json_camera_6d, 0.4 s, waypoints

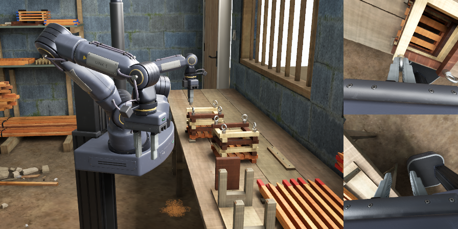R -72 110 1057, 1 96 27, -91 -10 40, 38. L 105 -80 2085, 1 97 26, 35 24 -90, 6. Base. Camera 670, -1 -96 -27
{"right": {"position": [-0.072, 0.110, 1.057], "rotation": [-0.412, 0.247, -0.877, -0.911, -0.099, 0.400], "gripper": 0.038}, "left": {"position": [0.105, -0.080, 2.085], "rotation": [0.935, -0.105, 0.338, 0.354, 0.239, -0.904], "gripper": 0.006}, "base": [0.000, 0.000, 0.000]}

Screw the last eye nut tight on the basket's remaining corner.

{"right": {"position": [-0.072, 0.110, 1.057], "rotation": [-0.412, 0.248, -0.877, -0.911, -0.100, 0.400], "gripper": 0.038}, "left": {"position": [0.102, -0.068, 2.091], "rotation": [0.935, -0.102, 0.339, 0.354, 0.248, -0.902], "gripper": 0.000}, "base": [0.000, 0.000, 0.000]}
